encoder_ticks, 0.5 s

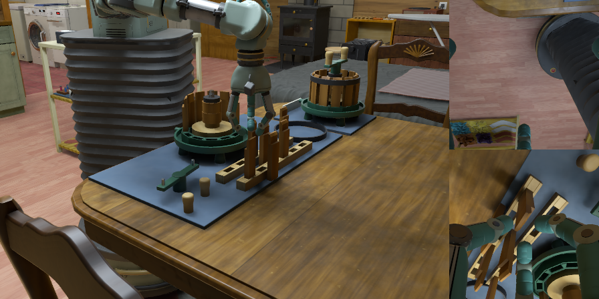R joints 100 59 -117 64 -104 90 -2, 528 -538 861, 1 0 -100, -92 39 -1, 28, tips 0 -22 147, 19 11 147, -19 11 147. L joints 119 44 -99 116 -103 111 -56, 413 197 1044, 0 0 -100, 0 -100 0, 142, tips 0 82 147, 71 -41 147, -71 -41 147. Torso joints 309. Base. Camera 664 -1477 1186, -19 91 -37, 98 20 -1
3188,2722,721,2773,866,3072,2028,28,0,-22,147,19,11,147,-19,11,147,3398,2549,918,3367,877,3309,1416,142,0,82,147,71,-41,147,-71,-41,147,309,0,0,2048

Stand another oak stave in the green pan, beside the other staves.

3139,2718,735,2761,880,3027,2040,28,0,-22,147,19,11,147,-19,11,147,3398,2549,918,3367,877,3309,1416,142,0,82,147,71,-41,147,-71,-41,147,309,0,0,2048
